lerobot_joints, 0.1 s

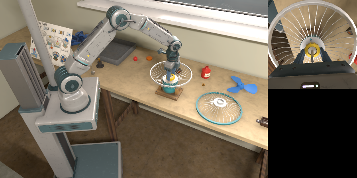R joints -28 46 -12 85 12 50 -131, 611 199 905, -1 0 -100, 61 79 0, 53. Torso joints 536. Base. Camera 369 -856 1753, 1 75 -66, 100 -5 -5
{"j1.pos": -27.6, "j2.pos": 45.8, "j3.pos": -12.1, "j4.pos": 85.3, "j5.pos": 11.7, "j6.pos": 50.3, "j7.pos": -131.0, "grip.pos": 48, "t1.pos": 535.9, "forward.pos": 0.0, "left.pos": 0.0, "turn_left.pos": 0.0}

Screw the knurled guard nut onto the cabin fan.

{"j1.pos": -32.5, "j2.pos": 47.0, "j3.pos": -19.6, "j4.pos": 85.1, "j5.pos": 18.3, "j6.pos": 51.5, "j7.pos": -107.4, "grip.pos": 39, "t1.pos": 536.7, "forward.pos": 0.0, "left.pos": 0.0, "turn_left.pos": 0.0}
